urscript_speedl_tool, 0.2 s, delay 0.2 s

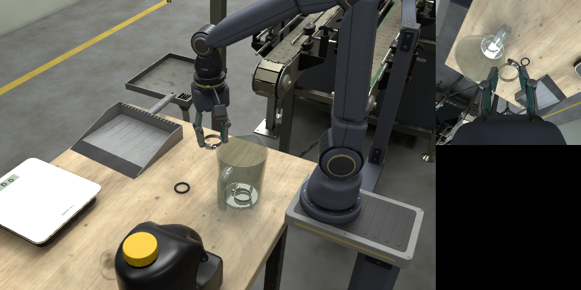R -13 590 806, 3 100 -2, -97 3 -26, 41. Camera 782, 0 60 80, 100 0 0

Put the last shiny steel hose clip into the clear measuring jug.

speedl(in_tool([0.018, -0.106, 0.045, 0.02, 0.03, -0.16]), a=5)
rq_move(173)
